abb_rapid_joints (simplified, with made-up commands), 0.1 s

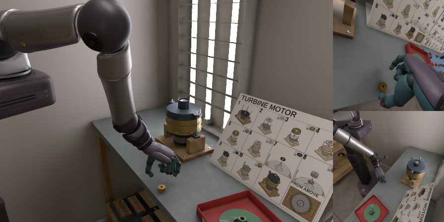R joints 78 86 33 111 16 -51 -49, 367 -281 54, 0 0 -100, 64 -76 0, 43, tips 15 7 119, 15 86 119, 6 44 74, -10 40 66, -21 39 59. Torso joints 903. Base. Camera -192 -754 572, 72 59 -37, 63 -78 -1
MoveAbsJ [78.4,85.6,32.8,111.1,16.1,-50.6,-49.4], v10, fine, tool0;
g_MoveTo 42.8;
Set_thumb [14.8,7.3,118.8];
Set_index [15.1,86.5,119.4];
Set_middle [6.4,43.8,74.1];
Set_ring [-9.5,40.1,66.1];
Set_little [-21.4,38.9,59.2];
Set_torso [903.3];
Set_base [0.0,0.0,0.0];

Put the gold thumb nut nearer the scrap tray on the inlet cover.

MoveAbsJ [80.5,88.0,31.2,110.0,13.0,-50.6,-48.3], v200, fine, tool0;
g_MoveTo 42.7;
Set_thumb [15.0,6.7,118.8];
Set_middle [6.5,43.8,74.2];
Set_ring [-9.6,40.0,66.2];
Set_little [-20.8,38.8,58.8];
Set_base [0.1,0.0,0.0];
